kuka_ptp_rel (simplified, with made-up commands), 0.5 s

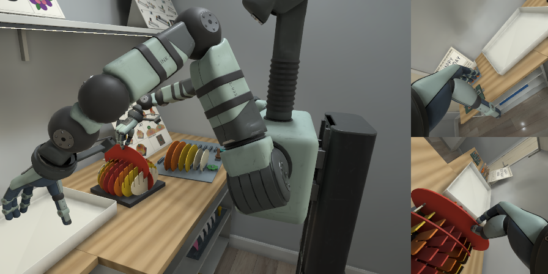R joints 118 24 2 57 -41 -45 -59, 634 -252 194, 14 2 -99, 34 94 7, 0, tips 13 34 104, 14 45 105, 6 38 52, -9 36 47. L joints 154 -13 -58 122 -55 -10 -15, 440 350 298, 0 0 -100, -100 0 0, 81, tips 13 10 103, 18 -89 104, 3 -89 105, -11 -90 102. Torso joints 731. Base. Camera 49 712 607, 24 -92 -31, -96 -27 4

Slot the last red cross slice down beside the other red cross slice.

R: PTP_REL {A1 -1.30, A2 -0.05, A3 -0.19, A4 0.05, A5 -0.08, A6 1.19, A7 -0.73}
